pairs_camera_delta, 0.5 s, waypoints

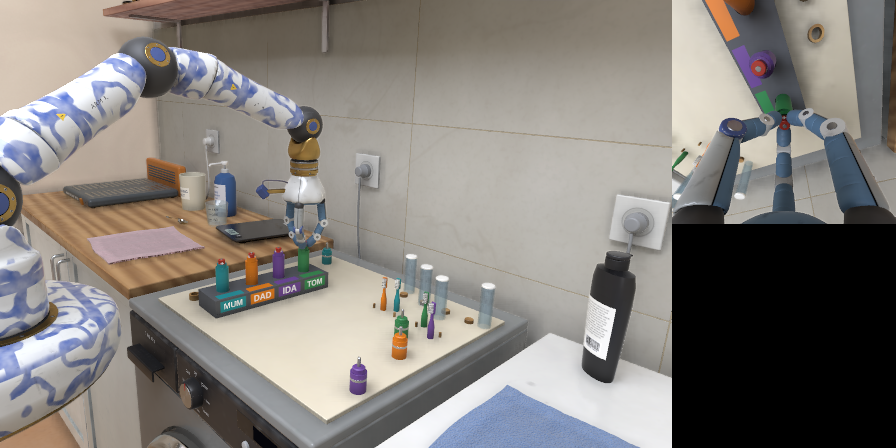R -71 37 1113, -3 96 29, 19 -28 94, 8, tips 0 -12 146, 11 6 147, -11 6 146. Base. Camera 441, 3 -96 -26

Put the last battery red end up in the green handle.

position x=+0 y=+0 z=+0 grip=+9 thumb thumb_x=+0 thumb_y=-6 thumb_z=+0 index index_x=+5 index_y=+3 index_z=+0 middle middle_x=-5 middle_y=+3 middle_z=+0 | base forward=+0 left=+0 turn_left=+0.0
